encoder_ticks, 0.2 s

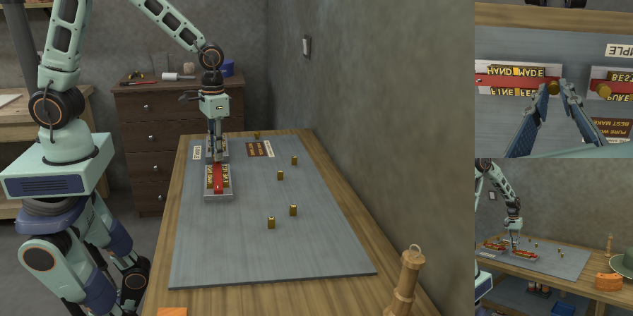R joints 7 18 9 117 -4 46 166, 447 8 81, 0 0 -100, -32 95 0, 22. Torso joints 416. Base. Camera 460 -929 517, 5 90 -44, 100 -7 -3
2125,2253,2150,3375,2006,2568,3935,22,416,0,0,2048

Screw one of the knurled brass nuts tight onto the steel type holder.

2125,2252,2150,3374,2006,2569,3934,21,416,0,0,2048
